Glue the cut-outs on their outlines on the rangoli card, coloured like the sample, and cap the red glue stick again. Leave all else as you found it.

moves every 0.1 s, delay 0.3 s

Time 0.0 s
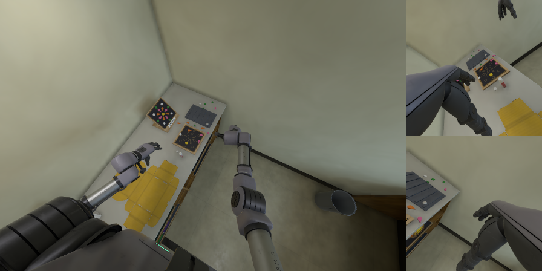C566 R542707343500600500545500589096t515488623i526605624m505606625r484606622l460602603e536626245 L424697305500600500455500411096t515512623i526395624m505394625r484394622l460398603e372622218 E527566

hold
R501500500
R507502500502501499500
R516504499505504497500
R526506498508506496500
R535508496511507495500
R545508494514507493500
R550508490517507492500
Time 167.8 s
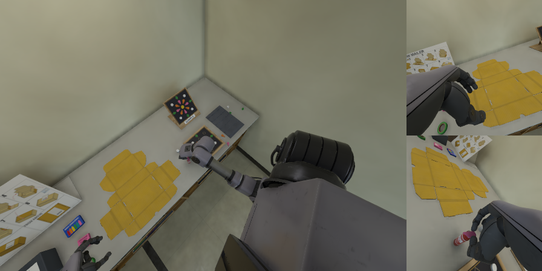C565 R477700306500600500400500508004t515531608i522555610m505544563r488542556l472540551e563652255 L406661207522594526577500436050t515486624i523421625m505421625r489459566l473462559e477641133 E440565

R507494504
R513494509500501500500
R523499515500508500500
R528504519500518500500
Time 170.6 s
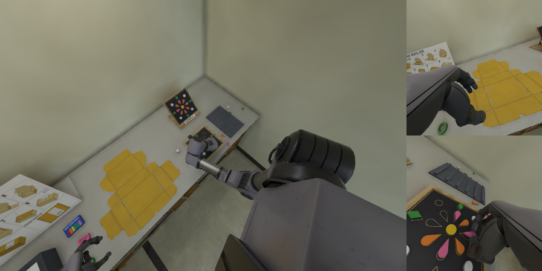C565 R511712329500600501586499552005t515531609i522555610m505545563r488543556l472540551e551653264 L406661207522594526577500436050t515486624i523421625m505421625r489459566l473462559e477641133 E440565

hold
R501505500
R501509499499500501500
R501510499
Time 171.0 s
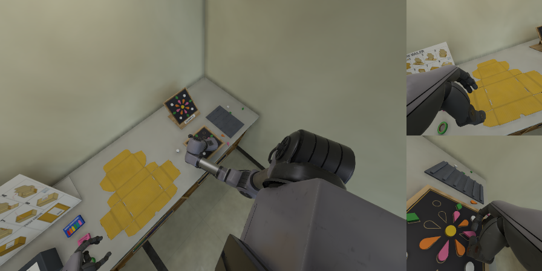C565 R511712329500600501586499551005t516531609i522555610m505545562r488543555l472540551e551653264 L406661207522594526577500436050t515486624i523421625m505421625r489459566l473462559e477641133 E440565

R501508500
R500506500
R500505500
R500504500
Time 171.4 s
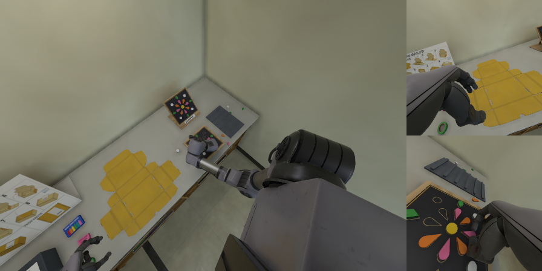C565 R511716329500600500586500551005t516531609i522555610m505545562r488543555l472540551e551653264 L406661207522594526577500436050t515486624i523421625m505421625r489459566l473462559e477641133 E440565

hold
hold
R500503500t501506497i499494497
R500502500t501502499i500498499
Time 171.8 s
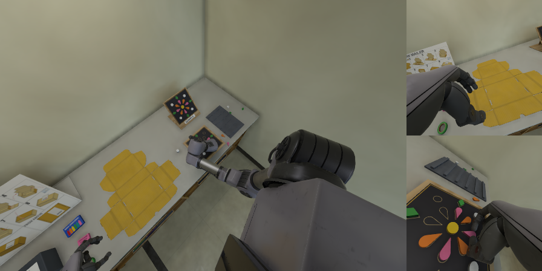C565 R511716329499600500586500551005t516531609i522555610m505545562r488543555l472540551e551653265 L406661207522594526577500436050t515486624i523421625m505421625r489459566l473462559e477641133 E440565

Rt500499500i500501500
R500501499
R500499499t500499500i500502500
R501496500t500498500
R505491504500501500500t500496500i500504500m500500501r500499501l500500501
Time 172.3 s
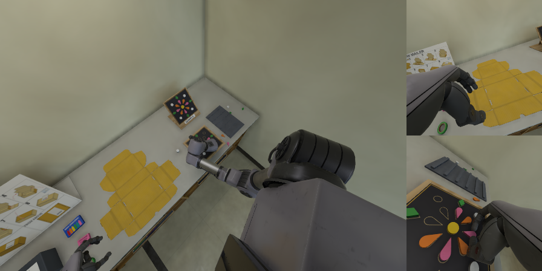C565 R511716329499600500586500551006t516530608i522556610m505545562r488543555l472540551e551653265 L406661207522594526577499436050t515486624i523421625m505421625r489459566l473462559e477641133 E440565

R512487511500503500500t500494500i501509500m500499505r500499505l500499504
R524487522500505500500t500492501i501512500m500499506r500497506l501497505
R535488532500508499500t500491501i501512500m500500506r500497507l501498506
R541489537500509499500t500495500m500500506r500499505
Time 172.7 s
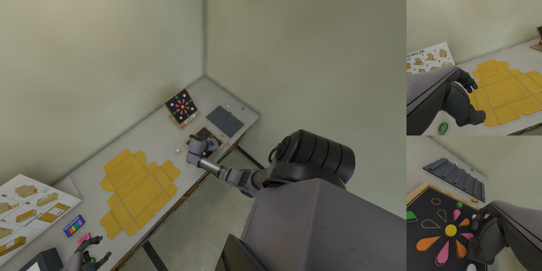C565 R514713331499600500587501549012t516526608i522560610m505545564r488542557l472540552e553653266 L406661207522594526577500436050t515486624i523421625m505421625r489459566l473462559e477641133 E440565

R543488540500510500500t500499500i500503500m500499505r500500504l500500503
R544490540500510500500t500502500m500499504
R545492540500510500500t500502500
R545495539500510500500r500500501
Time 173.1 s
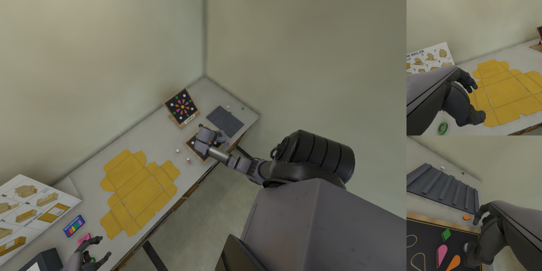C565 R530708346500600500593500538024t515519609i523572610m505544572r489540564l473538558e567651282 L406661207522594527577500436050t515486624i523421625m505421625r489459566l473462559e477641133 E440565

R545497540500511500500m500500501
R544500540500510500500
R544501540500510500500
R542502537500510499500
